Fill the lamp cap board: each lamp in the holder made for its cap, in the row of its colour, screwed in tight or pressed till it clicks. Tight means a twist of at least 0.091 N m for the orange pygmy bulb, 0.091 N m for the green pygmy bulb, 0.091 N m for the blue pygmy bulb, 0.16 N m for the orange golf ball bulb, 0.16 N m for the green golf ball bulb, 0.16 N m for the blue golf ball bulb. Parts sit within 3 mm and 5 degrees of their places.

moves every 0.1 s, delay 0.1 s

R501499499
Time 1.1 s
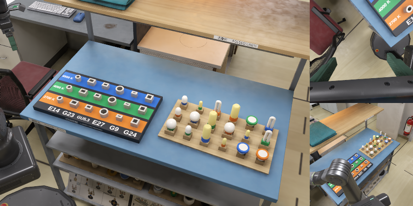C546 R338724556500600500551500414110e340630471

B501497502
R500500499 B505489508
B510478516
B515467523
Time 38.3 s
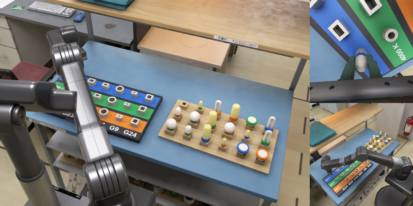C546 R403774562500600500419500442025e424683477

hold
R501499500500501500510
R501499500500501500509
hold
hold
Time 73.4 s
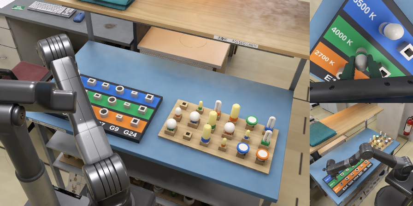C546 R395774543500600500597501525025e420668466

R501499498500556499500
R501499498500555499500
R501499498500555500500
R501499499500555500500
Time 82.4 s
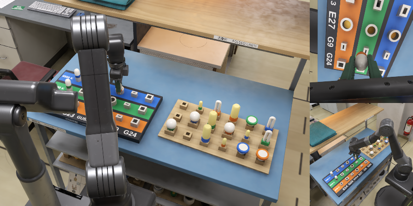C546 R454751514501600500488500599025e452634442

R440499510500457501500
R441500509500457501500
R441500509500457501500
R441499509500457501500
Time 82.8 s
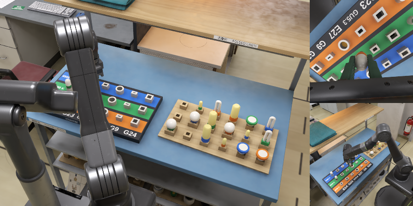C546 R427751518501600499430501571025e440638444

R441499509501457501500
R441502509501457501500
R443505509500457501500
R451506508500457500500
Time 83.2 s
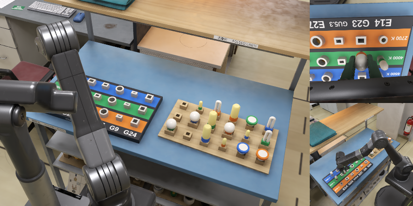C546 R404752521500600500402500521025e431643446

R462506506500459501500
R475504503500466501500
R486502501500476501500
R494501500501487500500
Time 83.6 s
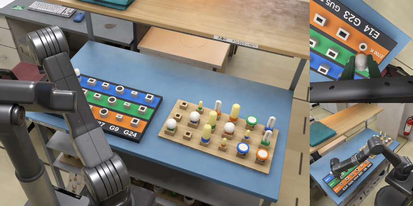C546 R389755524500600500406500466025e421650449

hold
hold
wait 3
R502498499
hold
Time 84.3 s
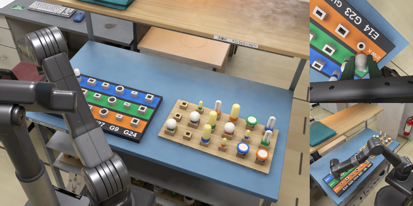C546 R388755524500600500409501459025e420650449

R502499498
hold
hold
R500505500
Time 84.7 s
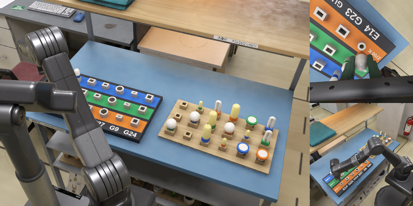C546 R388755524500600500409501459025e420650449

R500511500
R500517500
R500520499
R500521498
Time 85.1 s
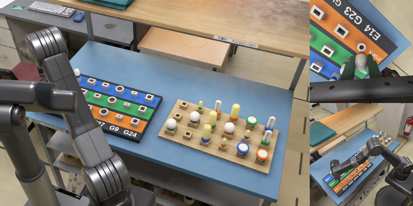C546 R388759524500600500409501459025e419652451

R501518498
R501513499500500501500
R501509499
R500507499
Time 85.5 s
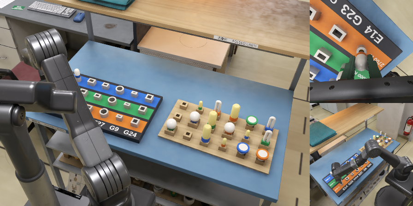C546 R388768524500600500409500459025e417656454

R500506499
R501506499
R501506499500503500500
R501504499500522500500
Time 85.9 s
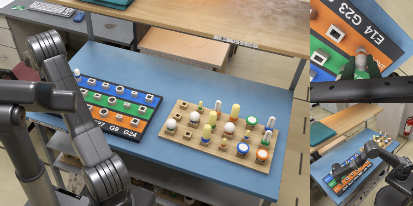C546 R388771524500600500409500459025e417657455

R501502499500542500500
R501502499500550500500
R501502499500552500500
R501502499500553500500
